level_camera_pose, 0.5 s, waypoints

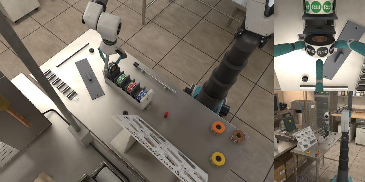R -128 862 621, -12 99 10, -94 -8 -34, 50, tips 0 -37 199, 32 20 199, -17 10 197. Base. Camera 998, 1 88 48, 100 -1 0
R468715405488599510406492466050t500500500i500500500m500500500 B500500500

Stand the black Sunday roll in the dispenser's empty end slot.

R468728405488599510406492466035t500511498i489485496m500501500
